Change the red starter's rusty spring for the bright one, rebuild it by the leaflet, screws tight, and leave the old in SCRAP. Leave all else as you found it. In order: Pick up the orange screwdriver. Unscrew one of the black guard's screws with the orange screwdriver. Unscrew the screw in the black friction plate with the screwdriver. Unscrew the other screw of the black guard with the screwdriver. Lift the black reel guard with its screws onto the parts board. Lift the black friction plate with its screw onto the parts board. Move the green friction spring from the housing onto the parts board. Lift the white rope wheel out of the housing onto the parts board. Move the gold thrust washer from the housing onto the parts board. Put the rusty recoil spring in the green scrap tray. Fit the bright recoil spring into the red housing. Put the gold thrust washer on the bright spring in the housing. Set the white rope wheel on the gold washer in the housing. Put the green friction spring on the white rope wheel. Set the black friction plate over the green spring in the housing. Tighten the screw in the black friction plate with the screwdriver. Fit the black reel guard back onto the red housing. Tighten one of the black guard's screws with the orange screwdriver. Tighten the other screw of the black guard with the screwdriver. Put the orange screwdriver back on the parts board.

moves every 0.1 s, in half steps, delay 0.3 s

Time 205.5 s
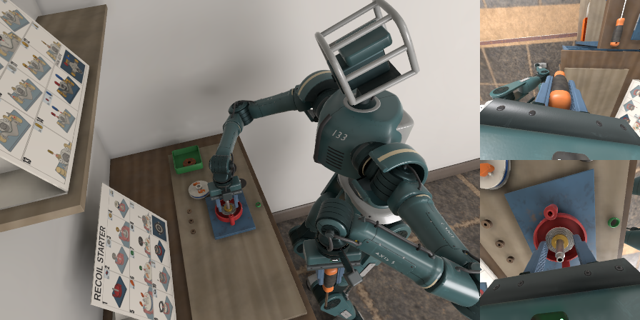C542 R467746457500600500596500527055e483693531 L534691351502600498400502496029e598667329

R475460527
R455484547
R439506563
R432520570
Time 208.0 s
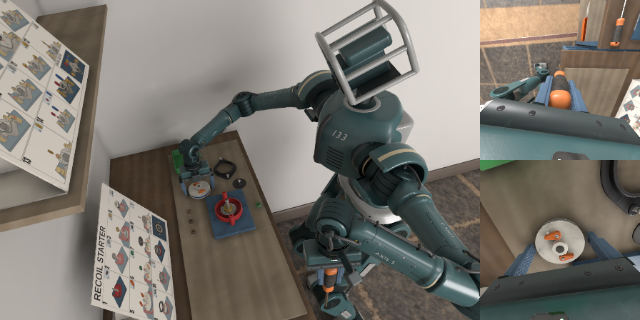C542 R435756489500600500596500527102e487692544 L534691351502600498400502496029e598667329

hold
hold
hold
R500500500500500500493
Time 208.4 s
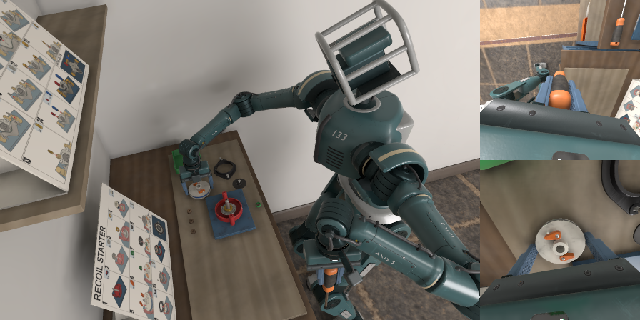C542 R435756489500600500596500527088e487692544 L534691351502600498400502496029e598667329

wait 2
R500480500
R503458498
R514436485
R529426471
R546428454
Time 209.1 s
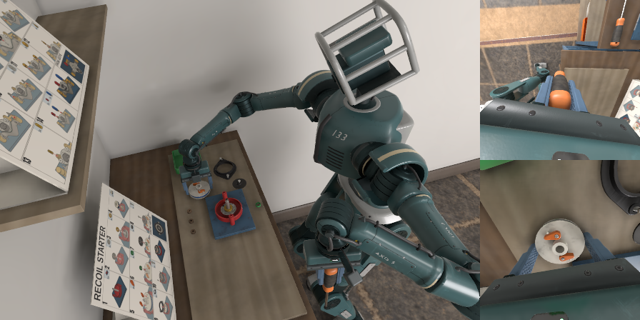C542 R435755489500600500596500527087e486691544 L534691351502600498400502496029e598667329

R561440440
R567456431500500500500
R570464426
R572472425
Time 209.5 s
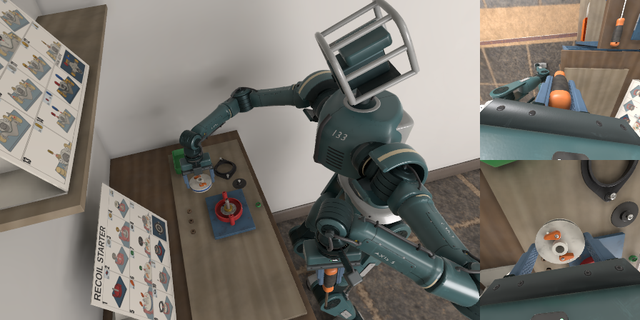C542 R441740483500600500596500527087e485686545 L534691351502600498400502496029e598667329

R573480426
R566494434
R552504448
R530506470
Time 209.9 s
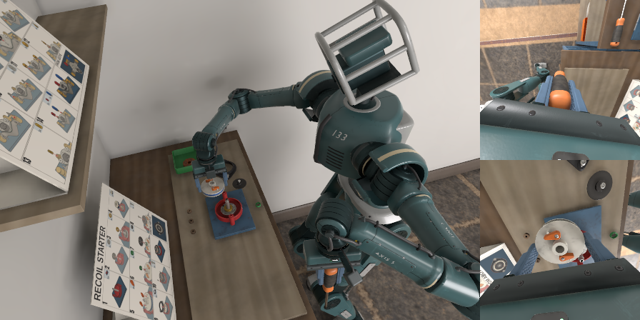C542 R456732468499600500596501527087e483685539 L534691351502600498400502496029e597667329

hold
hold
hold
hold
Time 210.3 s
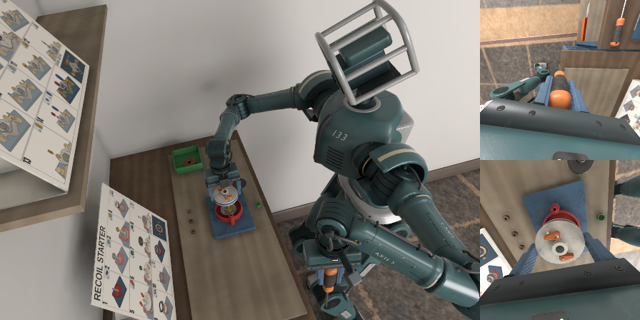C542 R466732458500600500596500527087e481686531 L534691351502600498400502496029e597667329

R500514500
R500526500
R498528501
R497524499
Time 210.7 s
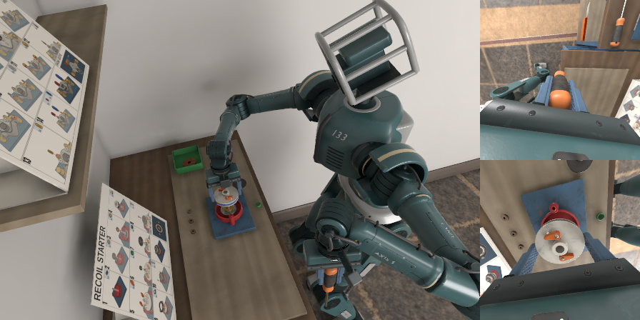C542 R467732457500600500596500527087e481687531 L534691351502600498400502496029e598667329

R500534500
R500546500
R498542501
R498530501
